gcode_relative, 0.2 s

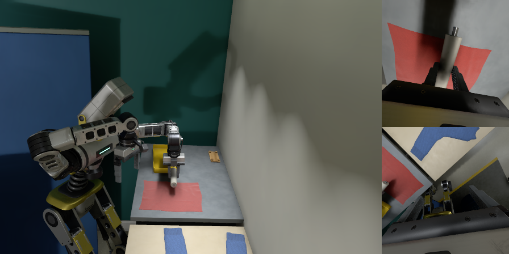R 363 -176 301, 0 0 -100, 0 -100 0, 110. L 361 243 75, 4 2 -100, 89 46 5, 32. Base. Camera 982 -1072 930, -36 86 -37, 91 41 8

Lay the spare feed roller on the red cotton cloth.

T2 G91 G1 X-6.4 Y-47.8 Z-3.3 A-0.9 B0.9 C0.0 S0.0
